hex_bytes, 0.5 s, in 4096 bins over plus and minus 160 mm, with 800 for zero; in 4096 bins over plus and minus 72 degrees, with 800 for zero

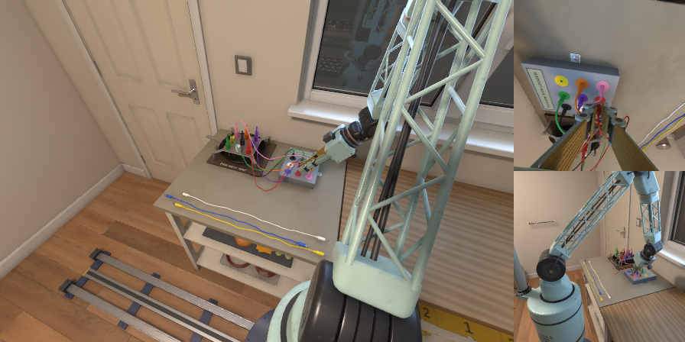R 212 669 695, -54 82 19, -35 -1 -94, 10. Base. Camera 1560, 0 71 71, 100 0 0

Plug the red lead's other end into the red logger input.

8687FC894800800800FF5800800800
